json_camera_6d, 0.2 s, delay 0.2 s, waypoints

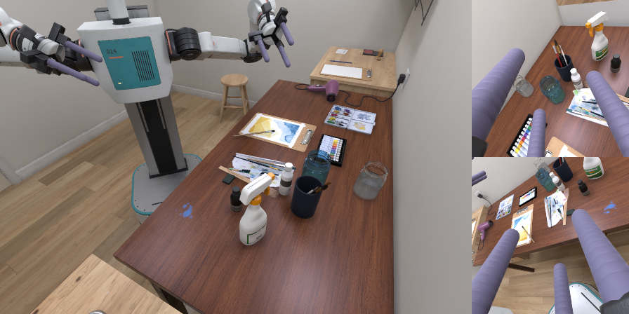R -400 -234 630, 89 41 19, -8 56 -83, 69. L 144 -319 712, 21 87 -44, -97 23 -1, 80. Camera 614, -2 -76 -65
{"right": {"position": [-0.400, -0.234, 0.630], "rotation": [0.443, -0.722, -0.531, -0.083, 0.557, -0.826], "gripper": 0.069}, "left": {"position": [0.144, -0.319, 0.712], "rotation": [-0.096, -0.425, -0.900, -0.972, 0.233, -0.006], "gripper": 0.080}}

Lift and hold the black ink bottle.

{"right": {"position": [-0.373, -0.158, 0.583], "rotation": [0.658, -0.598, -0.458, -0.118, 0.519, -0.847], "gripper": 0.050}, "left": {"position": [0.109, -0.244, 0.714], "rotation": [-0.336, -0.299, -0.893, -0.923, 0.293, 0.249], "gripper": 0.080}}
